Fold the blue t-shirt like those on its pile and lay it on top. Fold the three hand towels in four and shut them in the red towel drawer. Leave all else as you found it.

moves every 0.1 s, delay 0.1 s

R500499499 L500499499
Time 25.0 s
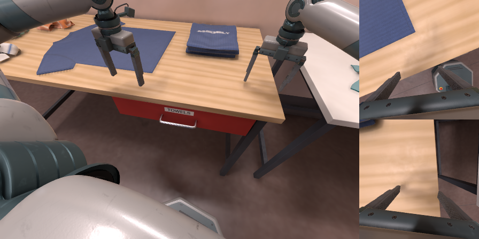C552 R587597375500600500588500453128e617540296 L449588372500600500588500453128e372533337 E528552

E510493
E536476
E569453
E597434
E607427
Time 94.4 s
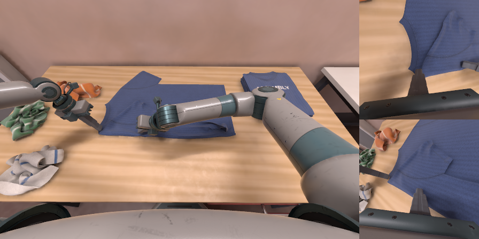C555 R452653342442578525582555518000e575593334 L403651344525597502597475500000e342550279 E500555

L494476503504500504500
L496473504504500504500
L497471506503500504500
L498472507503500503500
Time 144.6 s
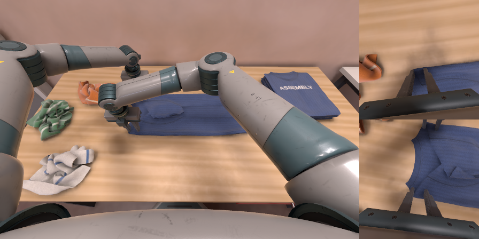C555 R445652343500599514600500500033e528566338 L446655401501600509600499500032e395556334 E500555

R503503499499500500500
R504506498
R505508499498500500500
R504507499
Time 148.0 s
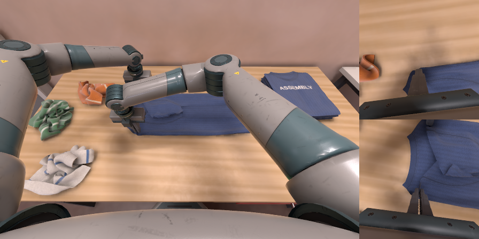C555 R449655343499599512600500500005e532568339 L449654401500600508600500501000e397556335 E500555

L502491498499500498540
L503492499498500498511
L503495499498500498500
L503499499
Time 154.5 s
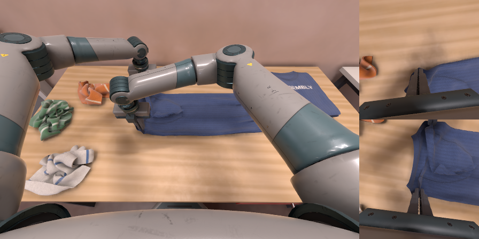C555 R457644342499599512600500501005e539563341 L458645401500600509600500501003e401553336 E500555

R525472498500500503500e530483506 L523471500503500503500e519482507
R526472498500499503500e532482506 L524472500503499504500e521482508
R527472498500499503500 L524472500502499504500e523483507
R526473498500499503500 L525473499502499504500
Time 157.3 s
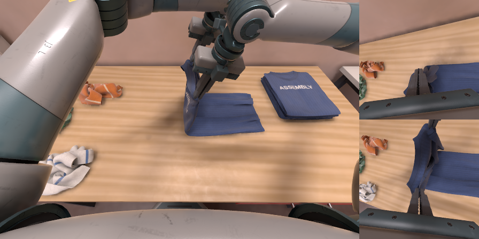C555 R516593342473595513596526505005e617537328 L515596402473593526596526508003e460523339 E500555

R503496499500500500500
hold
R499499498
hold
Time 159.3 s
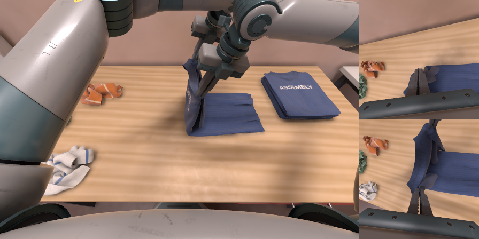C555 R518592342472595513596527505005e620537326 L517595402472592527596527509003e463523339 E500555

hold
hold
hold
hold
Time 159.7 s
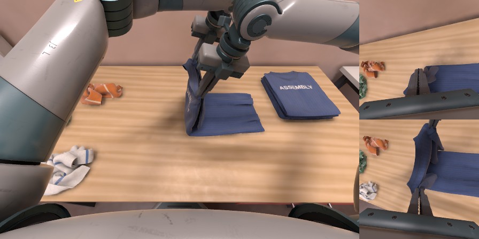C555 R518592342472595513596527505005e620537326 L517595402472592527596527509003e463523339 E500555

hold
hold
hold
hold
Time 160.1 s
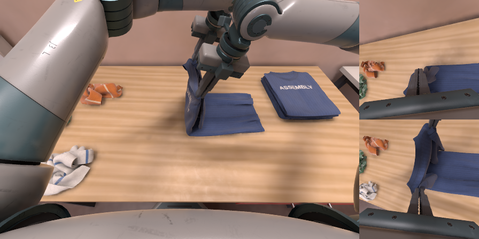C555 R518592342472595513596527505005e620537326 L517595402472592527596527509003e463523339 E500555

hold
hold
hold
hold
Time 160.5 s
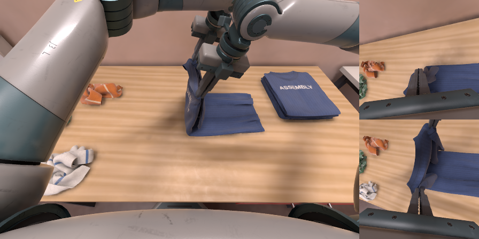C555 R518592342472595513596527505005e620537326 L517595402472592527596527509003e463523339 E500555

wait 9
R498499498 L498499498
R497499498 L497499499 B500499500
R496499499 L496498499 B500498500
R496499499 L495498499 B500497500
R495499499 L495499499 B499496500
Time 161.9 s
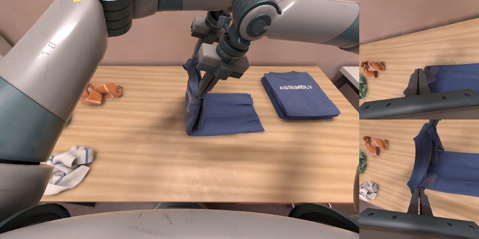C555 R517592342472595513596527505005e619537326 L516595402472592527596527509003e463523339 E500555

R494499499 L493499499 B499495500
R493499499 L493499499 B499495500
R492499500 L491498499 B500494500
R491499500 L491499500 B500494500
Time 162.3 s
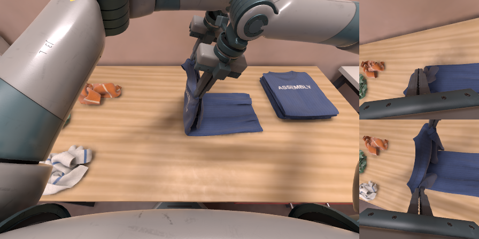C555 R516592342472595513596527505005e618537327 L515595402472592527596527509003e461523339 E500555

R490499500 L490499500 B500493500
R489499500 L490499500 B499493500
R488499499 L488498499 B499491500
R487499499 L487498499 B499491500
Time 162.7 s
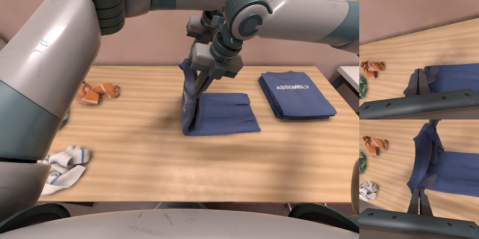C555 R513592342472595513596527505005e615537328 L512595402472592527596527509003e459523339 E500555

R487499500e488496506 L487499500 B499490500
R486499500e486497507 L486499500 B499490500
R485499500e486498507 L484499501 B499489500
R485499500e487500507 L484499500 B499489500
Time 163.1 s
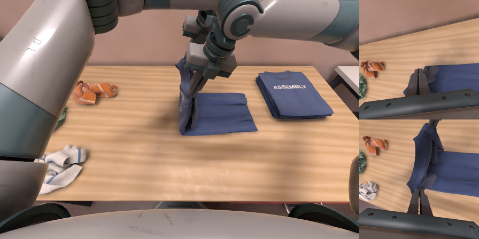C555 R509592343472595513596527505005e612536330 L509595403472592527596527509003e455522340 E500555

R484499500 L484499500 B499488500
R483499500 L483498500 B499488500
R483499500 L482498500 B498487500
R482499500 L482499500 B498487499
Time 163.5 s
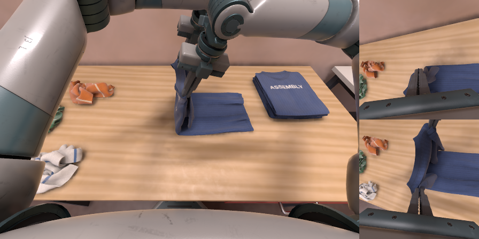C555 R505592343472595513596527505005e607535333 L504595403472592527596527509003e450521340 E500555

R481499500501500500500 L481499500 B499486499
R480499500 L481499500e486498500 B499486500
R480499501 L480499502 B498485500
R479499501 L479499501 B498484500
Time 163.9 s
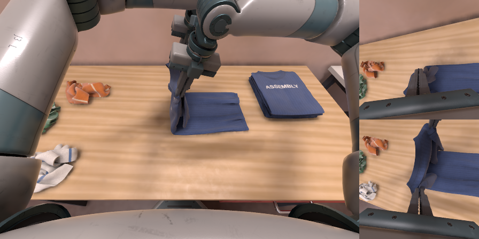C555 R499592344472595513596527505005e602535335 L498595404472592527596527509003e445521341 E500555

R479498500 L479498500 B499484500
R479499501 L479499500 B499484500
R478499501 L478500501499500500500 B498484500
R478500501 L477500501 B498483500
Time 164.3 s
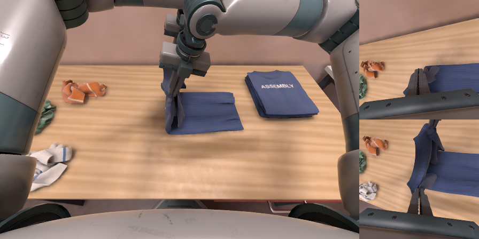C555 R492592344472595513596527505005e595534338 L492595404472592527596526509003e439520340 E500555

R478499500 L477499501 B498483500
R478499500 L477498501 B498483500
R477499501 L477499501 B498483500
R476499501 L476499501e483499498 B499482500
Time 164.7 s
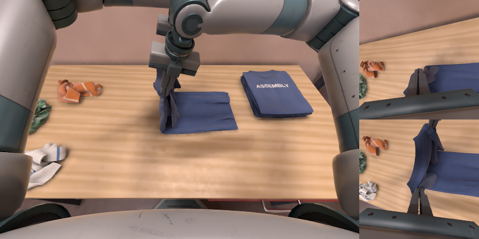C555 R486592345472595513596527505005e588534340 L485595405472592526596526508003e433520340 E500555

R476499501 L476499501 B499482499
R476499501 L477499501 B498482500
R477499501 L477498501 B498482500
R476499500 L476498501 B498481500
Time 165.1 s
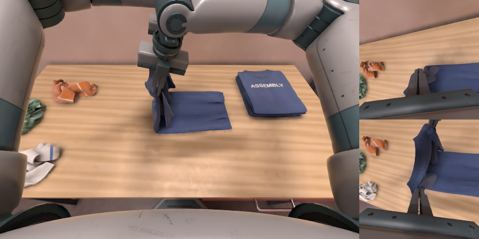C555 R478592346473595513596527505005e581534341 L477596405472592526596527508003e427519339 E500555

R476499501 L476498501 B498481499
R476499502e477499503 L477499501 B498481500
R476499501e476497502 L476499501 B498482500
R476499501 L476499501 B498482500
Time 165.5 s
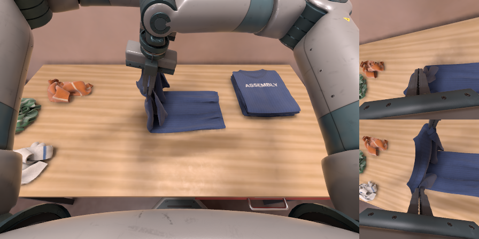C555 R470592346473595513596527505005e573534343 L469595406472592526596526508003e420519338 E500555

R476499500 L475499501 B498481500
R476498501 L476498501e484501496 B499481500
R477498501 L477498501e484499495 B498482500
R477499501 L477499501 B498482499
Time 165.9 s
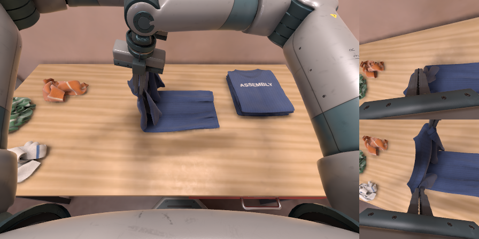C555 R463592347473595513596527505005e566532343 L462595407472592526596526508003e414519337 E500555

R477499501 L476499501 B498482500
R477498500 L477498501 B499482500
R478499502 L478499502 B498482500
R477499501 L478499501 B498482500
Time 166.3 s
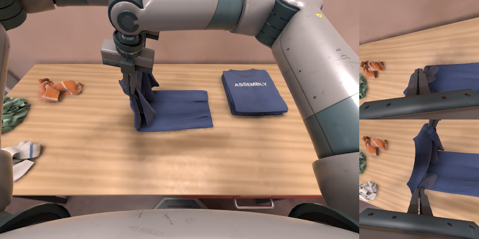C555 R455592348473595513596527505005e558532343 L454595408472592526596526508003e409519335 E500555

R478499501 L479499501 B498482500
R478498500 L478498500 B499483500
R479499501 L479499501 B498483500
R480499501 L479499501 B498484500
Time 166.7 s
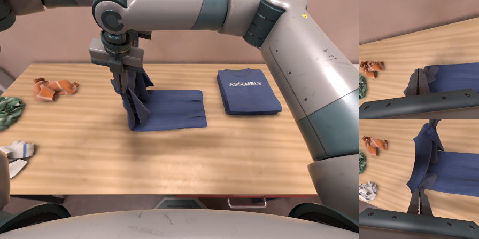C555 R448592349473595513596527505005e550533343 L447595408472592526596526508003e404520333 E500555

R480499501 L479499501e489502496 B498484499
R481498500 L480498500e489500495 B499484499
R481499500 L481498501 B499484500
R482499501 L482498501 B499485500
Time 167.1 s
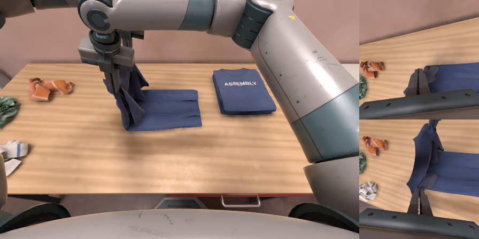C555 R441592349473595513596527505005e544533342 L440595409472592526596526508003e399520331 E500555

R482499501 L482499501 B498486500
R482499500 L482499501 B498486500
R483498500 L483499500 B499486500
R484498500 L484498500 B499487500
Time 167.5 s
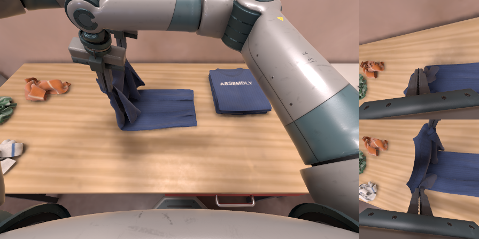C555 R435592350473595513596527505005e538533341 L434595410472593526596526508003e395520330 E500555

R485499501 L485499501 B499488500
R485499500 L485499501 B499488500
R485499499e483498495 L486498500 B499488500
R487499500e485500496 L487498500 B499489500
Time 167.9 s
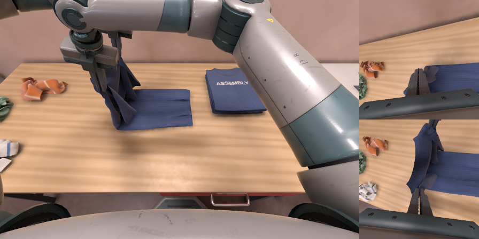C555 R429592350473595513596527505005e533534340 L428595410472592526596526508003e392521328 E500555

R488498500e487501496 L488498500 B499490500
R488498500e486501496 L488498500 B499491500
R489499500 L488500500 B499491500
R490499500 L489499500 B499491500
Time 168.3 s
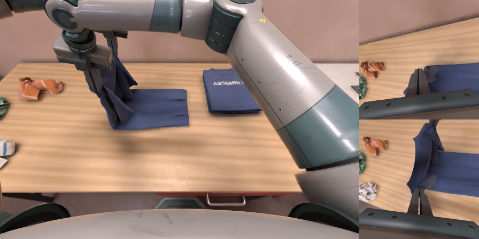C555 R425592351473595513596527505005e528533338 L424595411472592526596526509003e390521327 E500555

R491498500 L490498500 B499492500
R492498500 L492498499 B499493500
R492498499 L492498499 B499494500
R493499499 L493499499 B499494500
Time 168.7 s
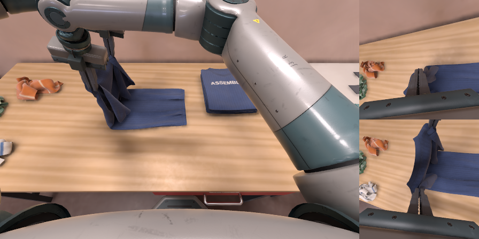C555 R421592351472595513596527505005e525533337 L420595411472592526596526508003e388521326 E500555

R494499499 L494499500e499500499 B500495500
R495499499 L496498500 B500496500
R496499500 L497498500 B500496500
R497499499 L497498499
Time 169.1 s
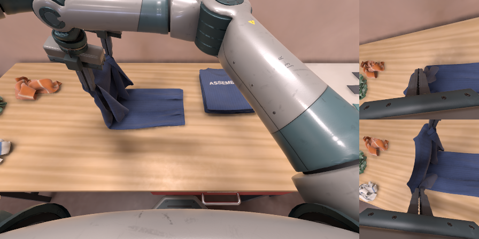C555 R419592351472595513596527505005e522533336 L418595411472592526596526509003e387521325 E500555

R498498499 L498498498 B500498500
L499498499 B500498500
R499499499 L499499499
hold
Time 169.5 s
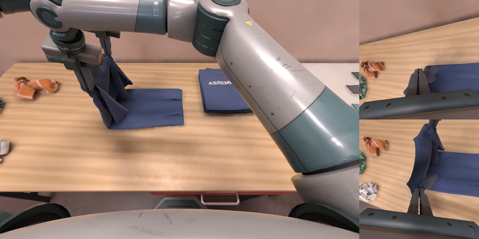C555 R418592351472595513596527505005e521533336 L417595411472592526596526508003e386521325 E500555

hold
hold
hold
hold
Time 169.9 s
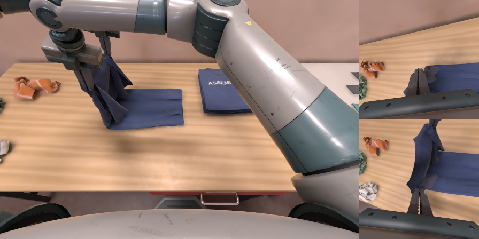C555 R418592351472595513596527505005e521533336 L417595411472592526596526508003e386521325 E500555

hold
hold
hold
hold
